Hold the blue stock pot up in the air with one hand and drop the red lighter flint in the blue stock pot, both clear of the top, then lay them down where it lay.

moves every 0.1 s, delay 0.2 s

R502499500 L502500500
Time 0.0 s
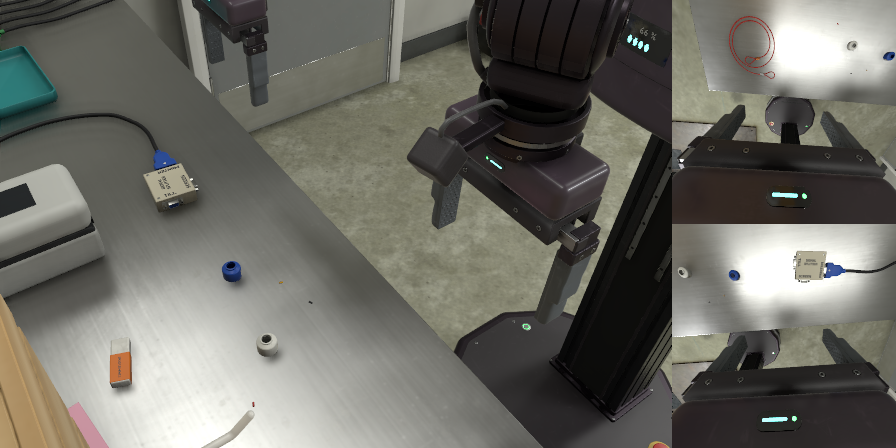C545 R469610429500600500445500583110e520525483 L532595336500600500445500584110e606523321

hold
Re503493492
Re506489490
R502500499499499502460 L500501501500502502460
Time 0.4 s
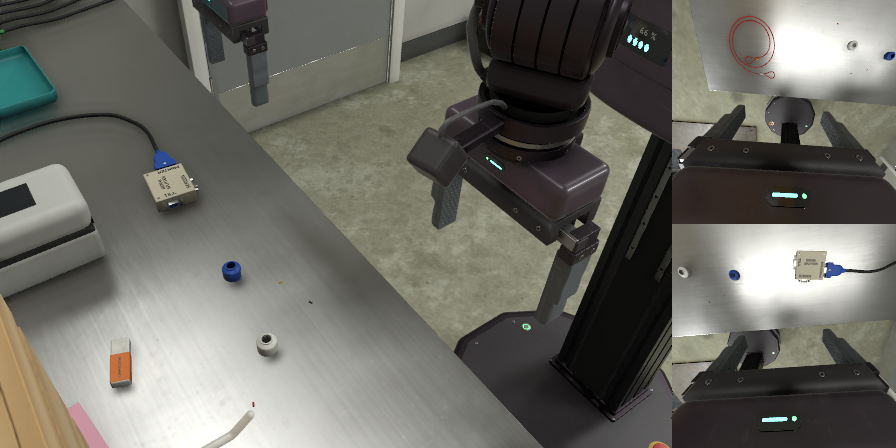C545 R469610429500600500445500583110e520525483 L532595336500600500445500584110e606523321

R501503499496497504460 L497506504500505504460e503499499
R499505499493495507460 L494512508500508507460e505499497
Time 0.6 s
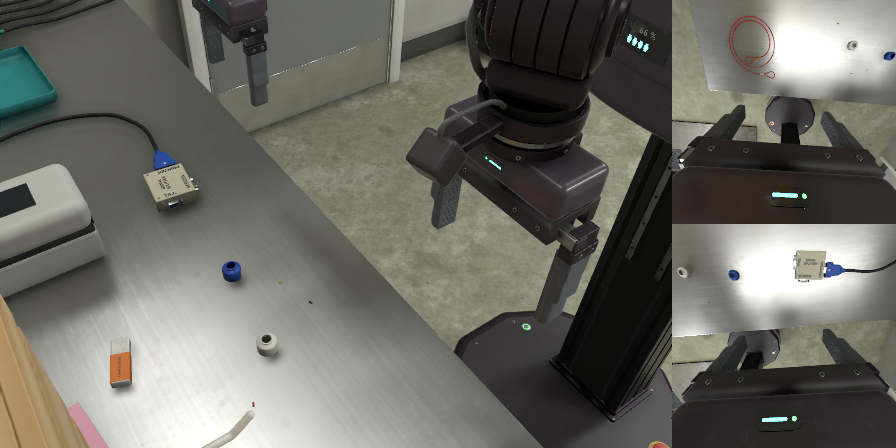C545 R469610429500600500445500583110e522522482 L532595336500600500445500584110e606523321

R498507499490493510460 L491516511500512509461
R499509498489492511460 L489518512500514511500
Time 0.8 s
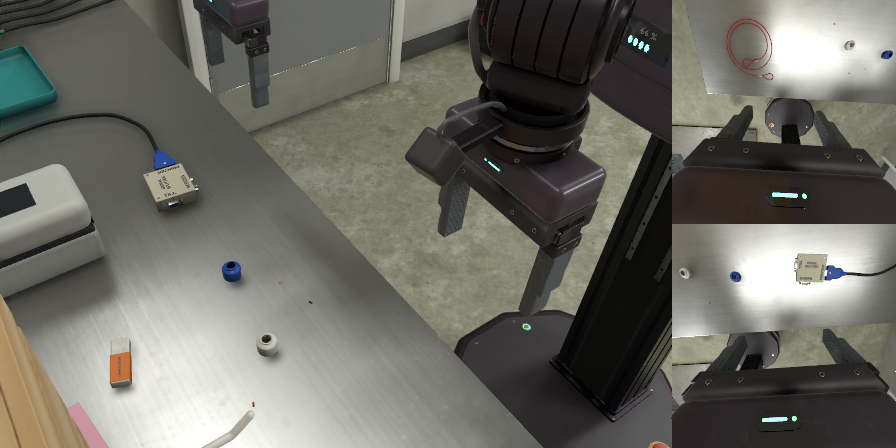C545 R469611428497600497443501582105e523522484 L531597336498600500448499585081e607522321

R499509496488492511460 L488519512500514511500
R499508495488492511460 L488519512500514511500
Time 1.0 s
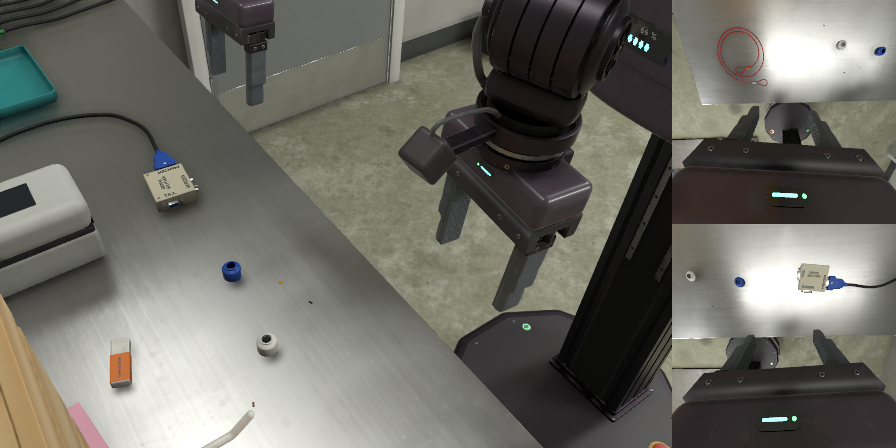C545 R468613428490599490439502579076e524525492 L529601339491600501456496590070e608523319

R499508496488492511460 L489519513500514512500
R500507497488492511469 L489519513500514512500
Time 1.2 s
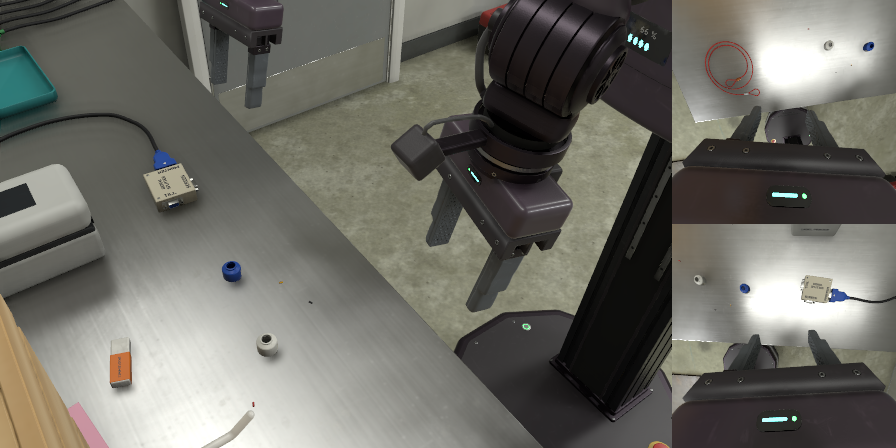C545 R468615428483597480434504575062e525529500 L526605342483599502467492594057e609526316

R500507497489492511500 L489518513500514511500
R500507497489492511500 L489517513500513511500
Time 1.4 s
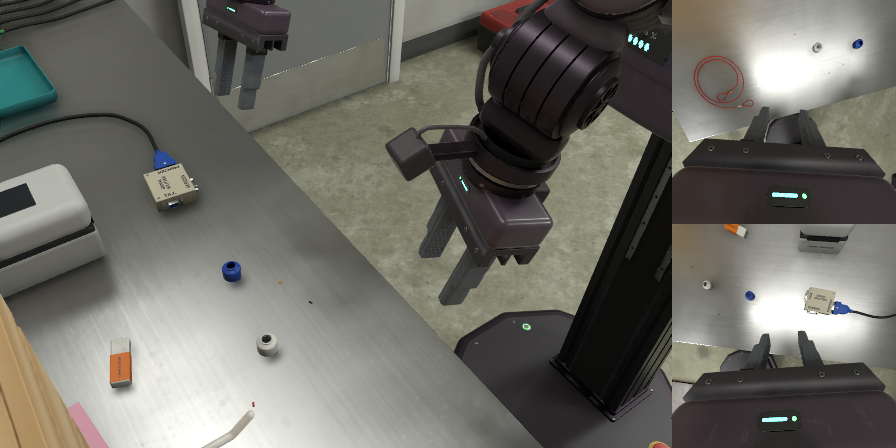C545 R467617427477593470429504570033e526535507 L523609345475597504478490597042e610529313

R499506499490493510500 L490517512500512510500
R500506497490493510500 L492516511500512510500
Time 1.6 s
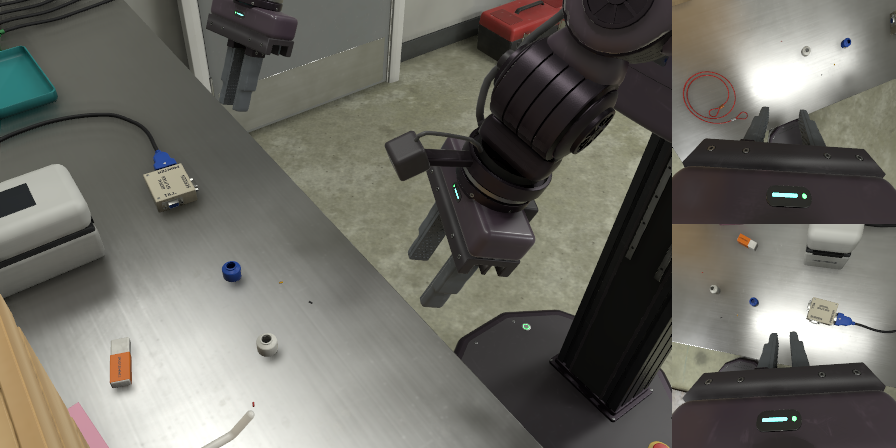C545 R467619426471587461424504565016e528543514 L521614348467594507489489599042e610532311

R503508487491492509500 L491516512500513510500
R506509478493491508500e502547501 L490516512500513510500
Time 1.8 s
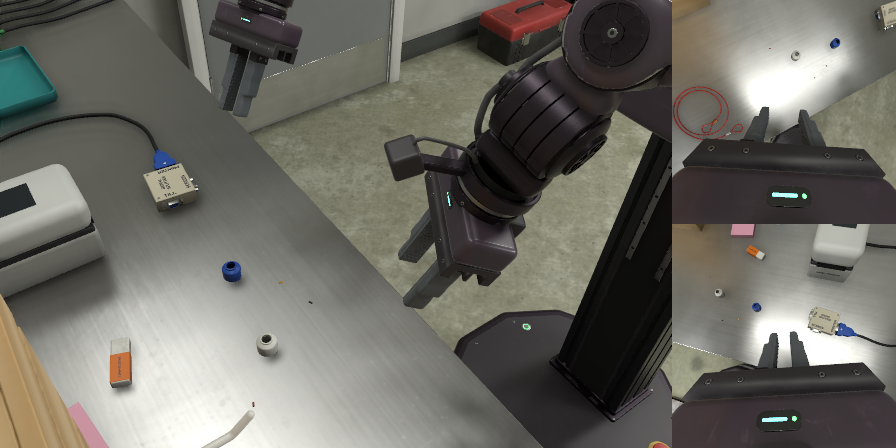C545 R466621426467582452420503560016e531555521 L518618350461592511500488599042e610535310

R505507483497493505500e498527496 L493512507500509508500
R505503486500495501500e492518491 L498507504500505505500
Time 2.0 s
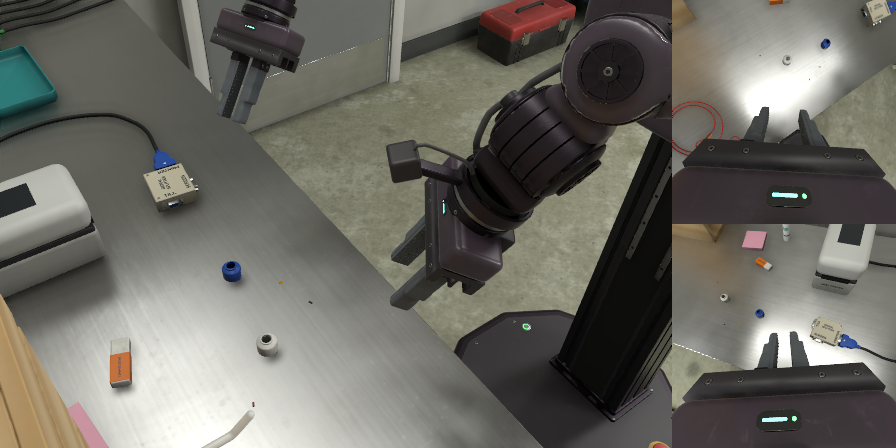C545 R466622423464575444417501555016e532573523 L516621354456588515511489599042e610538308

R504501488501496500500e490522487 L499504504500504504500
R504502489502496500500e490529484 L499504505500504503500
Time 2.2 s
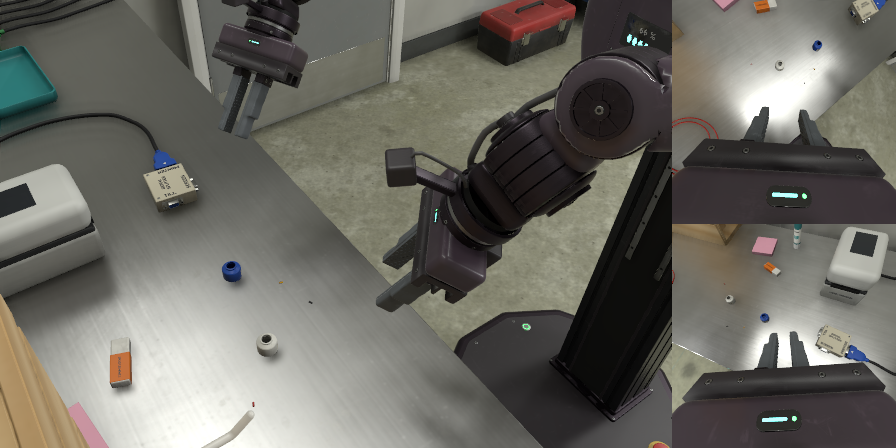C545 R467625418465572440413499550016e532579523 L514624355451586518519490598042e610541307

R504503489502496499500e489529481 L498504504500504503500
R504502487501496500500e490524481 L497504503500503503500
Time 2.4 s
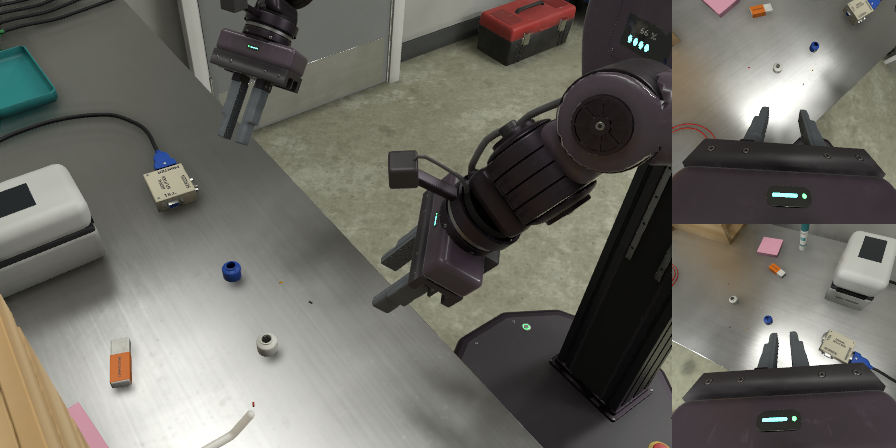C545 R467625415467573440412499547016e529582520 L513625356449584520522491597042e610542306

R504502487502496500500 L498504503500503503500
R505504479503495500500 L497507506500506505500
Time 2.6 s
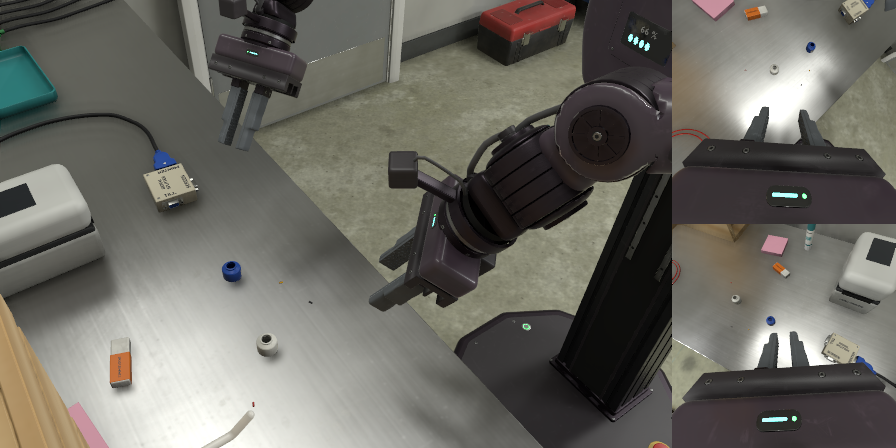C545 R468625413469574440410499544016e527588517 L512626357448583521525491596042e609543306

R507507464504491499500 L494513510500511508500
R509509452505488499500e472513451 L491517512500513510500
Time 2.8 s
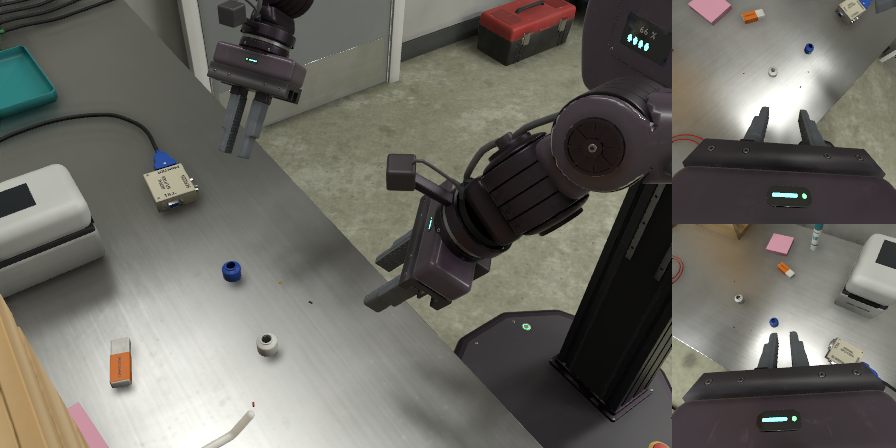C545 R468626410471575440409498541016e525592513 L511628358447582522528492596042e609544306

R509509449506487499500e471497452 L491517512500513510500
R509509451506487500500e474490453 L493513511500511509500
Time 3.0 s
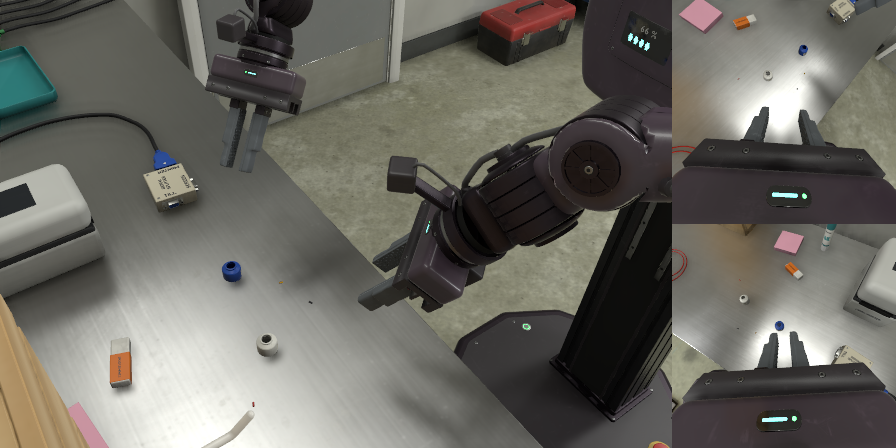C545 R469628403476576440406498535016e521597505 L510630360444579527536494593042e608547305

R509508452505487500500e477485453 L496509508500508507500
R510508452505487499500e481487448 L498504506500504504500
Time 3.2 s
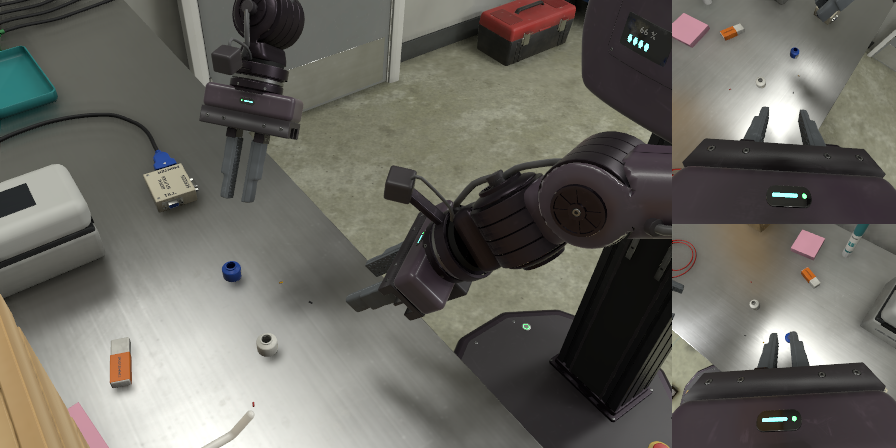C545 R471631391482579442403497525016e514597494 L507635363442575532545497589042e607551304

R510508452506487499500e485486443 L500501502
R509510452506487500500e490486440 L501500500500500501500
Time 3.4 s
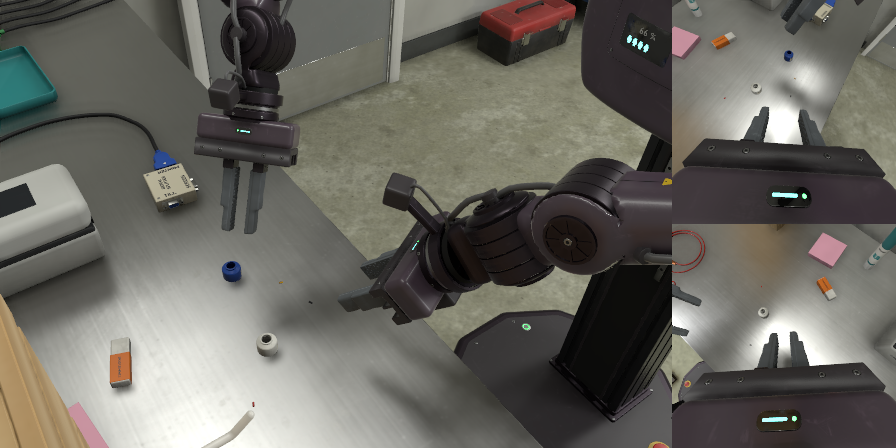C545 R472633380489582444401497515016e509594484 L506637365440571536551499586042e606553304

R508509452505487500500
R509510456506487499500
